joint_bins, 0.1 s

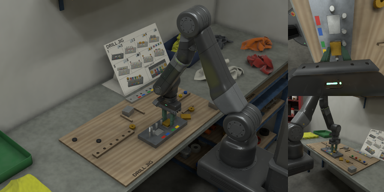R joints -6 41 109 0 30 -85, 446 -23 56, 0 0 -100, 100 1 0, 34. Torso joints 481. Base. Camera -458 1136 1163, 56 -62 -55, -74 -68 0

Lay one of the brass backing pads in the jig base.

128 129 128 128 126 128 3 128 128 128 128
